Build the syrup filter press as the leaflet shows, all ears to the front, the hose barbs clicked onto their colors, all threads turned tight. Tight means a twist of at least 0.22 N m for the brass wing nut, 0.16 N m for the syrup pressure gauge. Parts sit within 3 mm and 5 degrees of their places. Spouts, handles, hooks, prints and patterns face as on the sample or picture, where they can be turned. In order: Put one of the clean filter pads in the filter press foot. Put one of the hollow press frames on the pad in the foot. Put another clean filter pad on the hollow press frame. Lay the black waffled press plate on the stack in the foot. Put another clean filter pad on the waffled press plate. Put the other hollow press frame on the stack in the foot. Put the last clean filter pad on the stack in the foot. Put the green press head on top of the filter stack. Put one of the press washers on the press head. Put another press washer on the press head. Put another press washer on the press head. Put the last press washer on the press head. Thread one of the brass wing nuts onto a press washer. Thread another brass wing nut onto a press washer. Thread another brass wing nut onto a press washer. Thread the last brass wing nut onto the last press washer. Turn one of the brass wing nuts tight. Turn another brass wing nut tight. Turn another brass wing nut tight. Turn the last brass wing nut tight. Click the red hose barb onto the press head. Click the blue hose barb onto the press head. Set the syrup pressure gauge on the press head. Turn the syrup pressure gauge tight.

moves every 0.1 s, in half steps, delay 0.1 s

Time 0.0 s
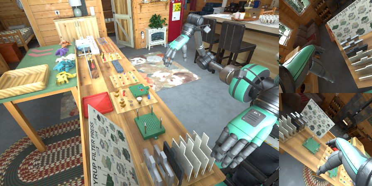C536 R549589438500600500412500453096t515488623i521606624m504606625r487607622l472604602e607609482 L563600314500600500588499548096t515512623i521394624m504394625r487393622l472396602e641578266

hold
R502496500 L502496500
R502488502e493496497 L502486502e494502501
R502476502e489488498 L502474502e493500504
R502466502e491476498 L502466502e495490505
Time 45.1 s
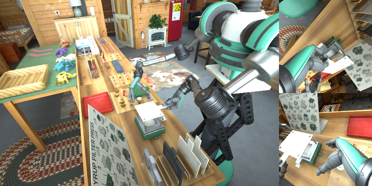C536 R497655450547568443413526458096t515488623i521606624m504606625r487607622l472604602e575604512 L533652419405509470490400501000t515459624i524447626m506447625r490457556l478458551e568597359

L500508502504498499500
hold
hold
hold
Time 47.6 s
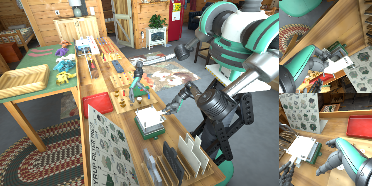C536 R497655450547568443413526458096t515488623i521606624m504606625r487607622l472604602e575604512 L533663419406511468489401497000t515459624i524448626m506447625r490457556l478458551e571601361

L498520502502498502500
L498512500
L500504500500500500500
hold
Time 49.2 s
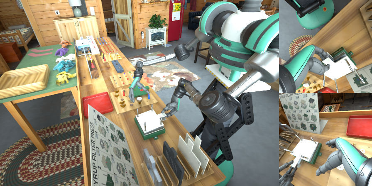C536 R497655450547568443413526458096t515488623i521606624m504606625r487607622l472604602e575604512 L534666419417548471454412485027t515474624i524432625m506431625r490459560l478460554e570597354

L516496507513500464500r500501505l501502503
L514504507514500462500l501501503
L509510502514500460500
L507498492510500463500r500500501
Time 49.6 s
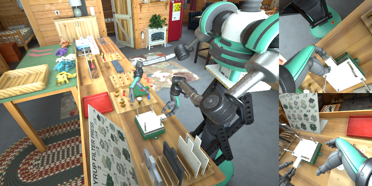C536 R497655450547568443413526458096t515488623i521606624m504606625r487607622l472604602e575604512 L537667420434572477432430477034t515478624i523429625m506429625r490460565l479462558e570597351

L505478485510500469500l500499501
L505446474507498478500e492476465
L506418464507498484500
L506410452505498487500
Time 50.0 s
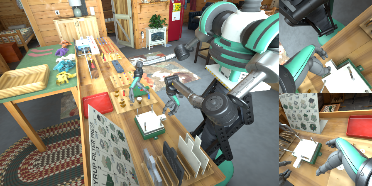C536 R497655450547568443413526458096t515488623i521606624m504606625r487607622l472604602e575605513 L539660417450585483420447473034t515478624i523429625m506429625r490460566l479461559e569592344

L503416440505498485500
L498430427507500484500
L493446413510500481500
L487462405510498481500
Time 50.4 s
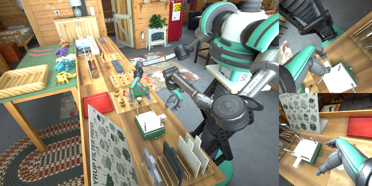C536 R497655451547568443413526458096t515488623i521606624m504606625r487607622l472604602e575605513 L540643403460591488414459470034t515478624i523429625m506429625r490460566l479461559e573585329

L486472399510498481500
L483478397512500481500
L483478397512500481500
L484480399512500481500
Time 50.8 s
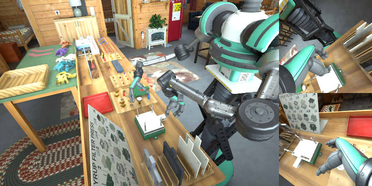C536 R497655450547568443413526458096t515488623i521606624m504606625r487607622l472604602e575605513 L537637382474596497410474466034t515478624i523429625m506429625r490460566l479461559e582578317

L484482399513500483500
L486488399511500483500
L488494398510500481500
L488502398511500483500e508482488
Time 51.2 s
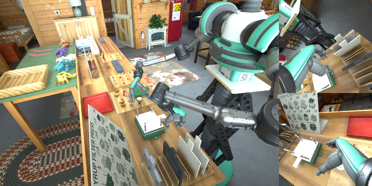C536 R497655450547568443413526458096t515488623i521606624m504606625r487607622l472604602e575605513 L534634360487599507407490464034t515478624i523429625m506429625r490460566l479461559e587574311

L489506404509500486500
L491508424508500488500
L494508446504500491500
L498504472501500496500
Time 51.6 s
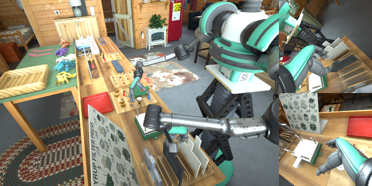C536 R497655450547568443413526458096t515488623i521606624m504606625r487607622l472604602e575605513 L533635341497599515407503463034t515478624i523429625m506429625r490460566l479461559e587573311

hold
hold
hold
L500500500
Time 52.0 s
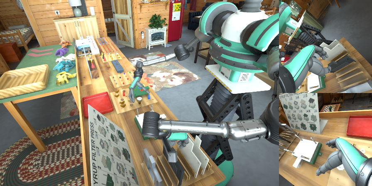C536 R497655450547568443413526458096t515488623i521606624m504606625r487607622l472604602e575605513 L533635339498599515407504464034t515478624i523429625m506429625r490460566l479461559e587573311

hold
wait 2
L498516502t500495500i500505500m500505500
L497532503500502498500
L498538502t500494499i500503499m500503499
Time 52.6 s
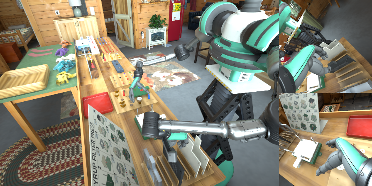C536 R497655450547568443413526458096t515488623i521606624m504606625r487607622l472604602e575605513 L532638339498599514407504464029t515475624i523431625m506431625r490460566l479461559e586574312

L500540500t502479493i499510497m499510496r500500498l500500498
L502538500t500495499i500502500m500503499r499500500l500500501
L500530500t501488496i499507498m500507498r500500498l500500499
L500518502t499510503i501495501m501495502r500500501l500500501
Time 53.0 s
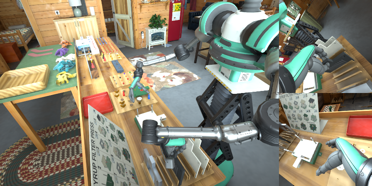C536 R497655450547568443413526458096t515488623i521606624m504606625r487607622l472604602e575605513 L532646339499599514407505464011t516464622i523438624m506438623r490460565l479461559e585577314

Lt499511503i501496501
Lt499513503i501495502m500495502
Lt500504501m500499501
Lt500495500i500502500m500502500
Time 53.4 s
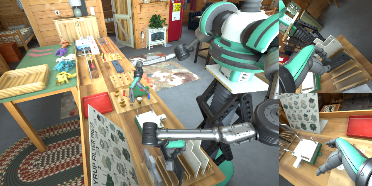C536 R497655450547568443413526458096t515488623i521606624m504606625r487607622l472604602e575605513 L532648339499599514407504464026t515474625i524434625m507433625r490460566l478461559e585577314

Lt500492500i500506500m500505500
Lt500493500m500505500
Lt500494500i500505500m500505500
Lt500495500i500506500m500505500
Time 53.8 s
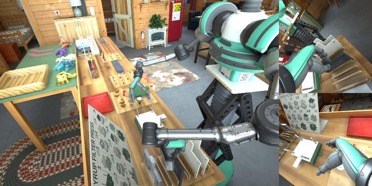C536 R497655450547568443413526458096t515488623i521606624m504606625r487607622l472604602e575605513 L532648339499599514407504464014t515467625i524439626m507438625r490460566l478461559e585577314

Lt500494500i500506500m500505500
Lt500498500i500502500m500501500
Lt503477490i498510495m499509495r500500499l500500499
Lt506458476i496520490m498518489r500500497l501500497
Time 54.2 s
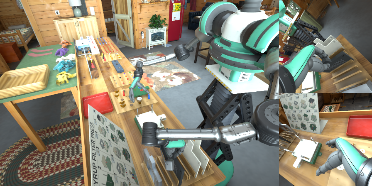C536 R497655450547568443413526458096t515488623i521606624m504606625r487607622l472604602e575605513 L532647339499599514407504464009t515465626i524442626m507441626r490460566l478461559e585577314

Lt509448461i494528484m498526483
Lt508449463i492527485r500500497l501499497
Li490526486m495524485r500500497l501499498
Lt509451464i493528485m497525484l500500498
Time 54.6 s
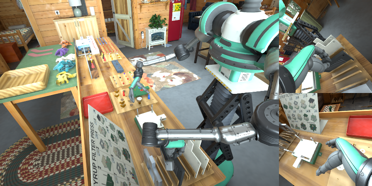C536 R497655450547568443413526458096t515488623i521606624m504606625r487607622l472604602e575605513 L532648339499599514407504464005t514462624i524442625m506442625r490460562l479460556e585577314

L500498500r500500497l500500498
hold
Lr500499497l500499498
hold
hold
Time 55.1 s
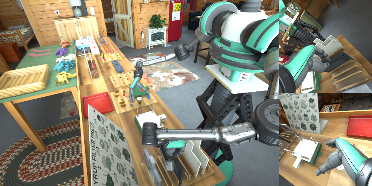C536 R497655450547568443413526458096t515488623i521606624m504606625r487607622l472604602e575605513 L532648339499599514407505464005t515462624i524442625m507442625r490459558l478459552e585577314

L500496500r500499498l500499499
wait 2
Lr499498499l500499499
hold
L502484500
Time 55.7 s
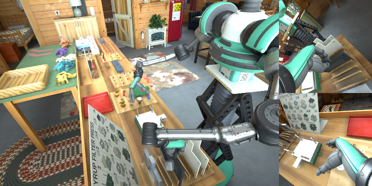C536 R497655450547568443413526458096t515488623i521606624m504606625r487607622l472604602e575605513 L532648339499599514407505464005t515462624i524442625m507442625r490457556l478458551e585577314

L502460500
L501438504500500502500
L500422508499500504500
L500426518494500511500
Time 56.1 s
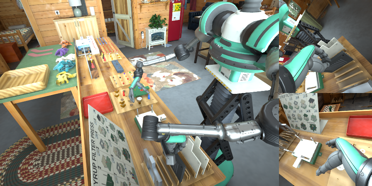C536 R497655450547568443413526458096t515488623i521606624m504606625r487607622l472604602e575605513 L532636340498599514407503464005t515462624i524442625m507442625r490457556l478458551e587574311

L500450537489502525500e522470477
L499472553485504534500e524478480
L498482558484504538500
L499484560484502540500
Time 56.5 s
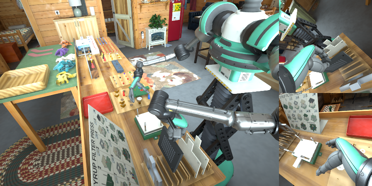C536 R497655450547568443413526458096t515488623i521606624m504606625r487607622l472604602e575604512 L531628350475597504408478467005t515462624i524442625m507442625r490457556l478458551e591569307

L498486558484502538500
L498488558484504538500
L498490558484504538500
L499494562484502540500
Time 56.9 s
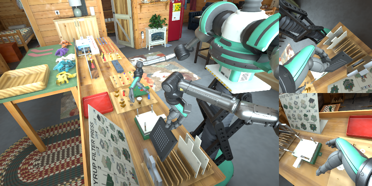C536 R497655450547568443413526458096t515488623i521606624m504606625r487607622l472604602e575604512 L529626362449585493418448474005t515462624i524442625m507442625r490457556l478458551e592569307

L500498564484502540500
L501506567484502540500
L501512569484502540500
L501520571482502541500
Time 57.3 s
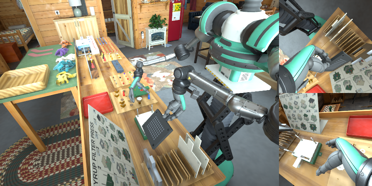C536 R497655450547568443413526458096t515488623i521606624m504606625r487607622l472604602e575604512 L528627376426565484437424483005t515462624i524442625m507442624r490457556l478458551e588575312

L502526575482502541500
L503534579484502540500
L504540581484500540500
L504546583484500540500
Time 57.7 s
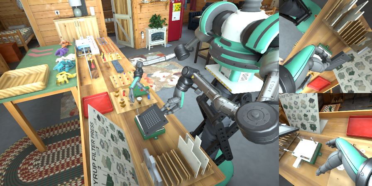C536 R497655450547568443413526458096t515488623i521606624m504606625r487607622l472604602e575604512 L528633392410538478462408494005t515462624i524442625m507442624r490457556l478458551e579587325

L504548585485500542500
L504550583484502540500
L503550577484502540500
L499546562485500536500e489534588
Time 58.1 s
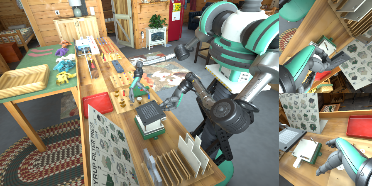C536 R497655450547568443413526458096t515488623i521606624m504606625r487607622l472604602e575604512 L527643410403507476491400504005t515462624i524442625m507442624r490457556l478458551e574599346

L497540544488500527500
L495528524492500518500
hold
hold
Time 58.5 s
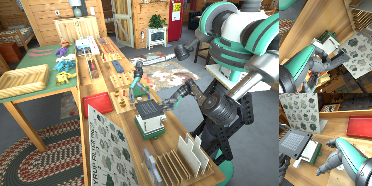C536 R497655451547568443413526458096t515488623i521606624m504606625r487607622l472604602e575605513 L527648417403492476505401510005t515462624i524442625m507442624r490457556l478458551e574603356

hold
hold
L500500500498500502500
hold
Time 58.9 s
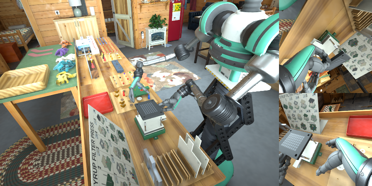C536 R497655450547568443413526458096t515488623i521606624m504606625r487607622l472604602e575605513 L527649417403492476505401510005t515462624i524442625m507442624r490457556l478458551e574603356

Lt510450464i494529484m497524486
hold
hold
L500510500504496501500
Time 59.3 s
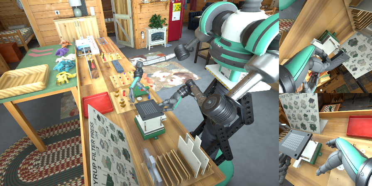C536 R497655450547568443413526458096t515488623i521606624m504606625r487607622l472604602e575605513 L527649417403492476505401510005t516462624i523442625m507443624r490457556l478458551e574603356

L500520500510494500500
L502514500508496500500
hold
hold
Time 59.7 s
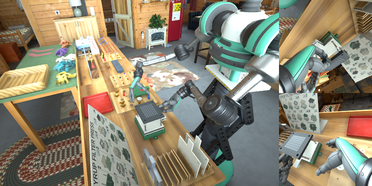C536 R497655450547568443413526458096t515488623i521606624m504606625r487607622l472604602e575605513 L527652416404494473505400505005t516463624i523442625m507443624r490457556l478458551e575604356

hold
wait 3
L498506500498500502500
L498510500497498503500
L500512500498498500500
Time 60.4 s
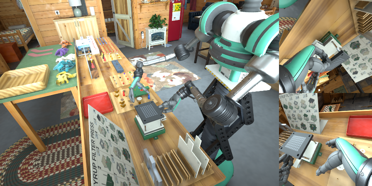C536 R497655450547568443413526458096t515488623i521606624m504606625r487607622l472604602e575605513 L527653416404493472505400507005t516462624i523442625m507443624r490457556l478458551e575604357

L500512500
L500518500502500498500
L502522502
L502514500t508451464i495529484
